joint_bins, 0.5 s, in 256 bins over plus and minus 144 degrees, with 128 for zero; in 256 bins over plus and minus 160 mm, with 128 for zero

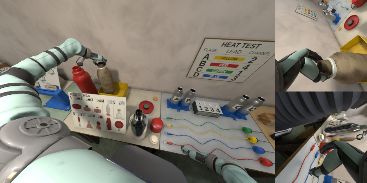R joints -4 58 -38 120 71 -38 -64, 289 -204 103, 48 4 -88, -8 100 0, 60, tips 12 3 104, 18 76 106, 4 76 106. L joints 41 84 -37 74 124 -58 -52, 537 526 370, 34 28 -90, -63 77 0, 36, tips 11 -15 104, 18 -64 105, 3 -63 105. Torso joints 355. Base. Head 23 46. Camera 82 33 744, 61 27 -75, 39 -92 -1

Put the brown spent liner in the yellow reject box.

128 128 128 128 128 128 128 191 128 128 128 128 128 128 128 128 128 124 125 128 127 126 132 124 66 129 128 128 128 128 128 128 128 128 128 128 128 128 128 128
